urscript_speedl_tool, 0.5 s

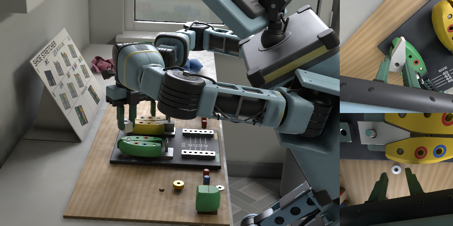R -7 712 1617, 0 100 0, -98 0 -21, 38. L -105 635 1392, -1 100 0, 82 1 57, 25. Base. Camera 757, 1 39 92, 100 -3 0

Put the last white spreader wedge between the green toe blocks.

speedl(in_tool([0.000, 0.000, 0.000, 0.00, 0.00, 0.00]), a=5) # right
rq_move(168) # right
speedl(in_tool([-0.126, 0.155, -0.022, -0.01, 0.00, -1.50]), a=5) # left
rq_move(254) # left
set_base([0.000, 0.000, 0.000])
